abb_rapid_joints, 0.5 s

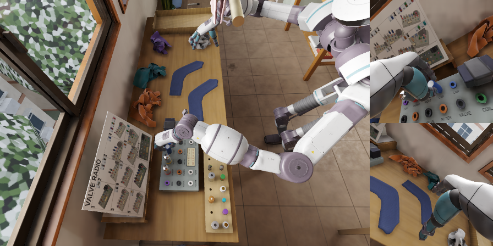R joints 87 58 -39 119 -123 92 -135, 708 -295 1052, 0 0 -100, 100 0 0, 119, tips 21 -14 152, 30 130 154, 6 130 155. L joints 99 41 -61 75 50 -69 35, 959 306 920, 0 0 -100, -100 -6 0, 19, tips 21 -37 153, 34 -76 154, 9 -77 155. Torso joints 398. Base. Camera 817 735 1867, 4 -51 -86, -100 4 -7
T_ROB_R: MoveAbsJ [87.3,58.2,-39.0,119.2,-123.1,92.1,-135.2], vmax, fine, tool0;
T_ROB_R: g_MoveTo 119.0;
T_ROB_R: Set_thumb [21.3,-13.5,151.9];
T_ROB_R: Set_index [30.0,129.6,153.6];
T_ROB_R: Set_middle [5.7,130.2,154.5];
T_ROB_L: MoveAbsJ [99.1,40.9,-60.8,75.5,50.5,-68.6,34.6], vmax, fine, tool0;
T_ROB_L: g_MoveTo 19.4;
T_ROB_L: Set_thumb [21.4,-36.7,152.8];
T_ROB_L: Set_index [34.2,-75.7,154.3];
T_ROB_L: Set_middle [9.2,-77.3,154.8];
Set_torso [398.0];
Set_base [0.0,0.0,0.0];

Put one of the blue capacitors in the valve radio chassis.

T_ROB_L: MoveAbsJ [98.6,40.9,-60.8,75.4,50.1,-68.1,34.7], vmax, fine, tool0;
T_ROB_L: g_MoveTo 4.1;
T_ROB_L: Set_thumb [21.5,-44.0,150.9];
T_ROB_L: Set_index [33.6,-72.6,153.3];
T_ROB_L: Set_middle [9.0,-73.0,153.4];
Set_base [0.0,0.1,0.0];
